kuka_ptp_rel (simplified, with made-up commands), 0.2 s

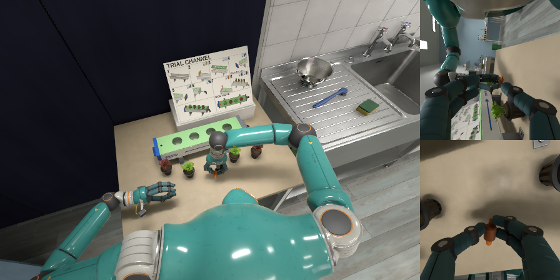R joints 89 29 -81 99 -96 79 -7, 383 33 52, -3 5 -100, 8 -100 -5, 9, tips 0 -14 144, 12 11 146, -12 13 146. L joints -15 67 -3 118 -31 58 83, 266 220 127, 15 -98 -11, -8 10 -99, 34, tips 0 26 146, 12 -25 147, -12 -25 147. Torso joints 480. Base. Camera -73 67 933, 59 -2 -81, -6 -100 -2

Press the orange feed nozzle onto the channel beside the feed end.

R: PTP_REL {A1 -0.64, A2 2.13, A3 2.20, A4 2.41, A5 -0.97, A6 -3.75, A7 -5.34}
R: GRIP(0.0)
L: PTP_REL {A1 -0.06, A2 -0.01, A3 0.06, A4 -0.04, A5 0.03, A6 0.08, A7 -0.06}
L: GRIP(34.3)
